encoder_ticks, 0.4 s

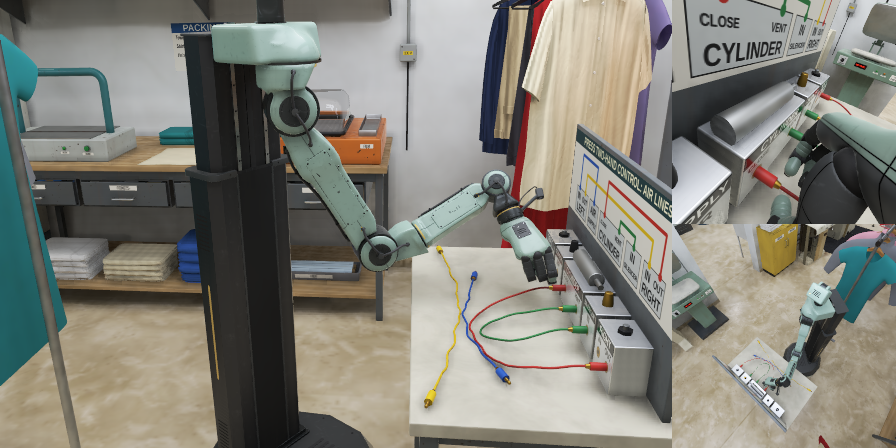R joints -54 23 97 -42 -101 89, 542 391 60, 26 23 -94, 72 -69 3, 13, tips 22 34 129, 23 79 130, 8 52 89, -14 48 80. Torso joints 575. Base. Camera 1097 -962 707, -64 69 -34, 74 67 -2
1437,2309,3147,1573,896,3056,13,22,34,129,23,79,130,8,52,89,-14,48,80,575,0,0,2048

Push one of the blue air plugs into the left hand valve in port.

1451,2201,3308,1701,995,2749,13,22,33,129,23,80,130,8,52,89,-14,49,80,575,0,0,2048
